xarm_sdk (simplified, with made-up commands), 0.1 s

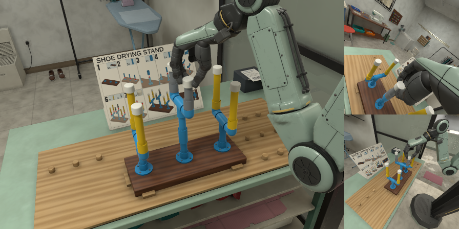R 494 98 360, 11 5 -99, 91 39 12, 17, tips 20 40 148, 31 78 150, 9 74 149, -14 52 67. Base. Camera -80 436 695, 75 -37 -55, -47 -88 -6
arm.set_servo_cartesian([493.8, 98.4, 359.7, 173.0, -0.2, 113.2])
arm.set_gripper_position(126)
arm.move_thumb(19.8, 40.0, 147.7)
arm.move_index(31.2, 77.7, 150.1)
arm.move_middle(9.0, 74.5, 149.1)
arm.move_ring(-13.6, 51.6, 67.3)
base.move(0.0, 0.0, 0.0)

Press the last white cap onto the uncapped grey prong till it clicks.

arm.set_servo_cartesian([493.0, 96.3, 350.3, 173.2, 0.3, 113.2])
arm.set_gripper_position(32)
arm.move_thumb(19.8, 41.4, 147.3)
arm.move_index(31.2, 77.2, 149.6)
arm.move_middle(8.9, 74.0, 148.6)
arm.move_ring(-13.6, 51.6, 67.6)
base.move(0.1, 0.0, 0.0)
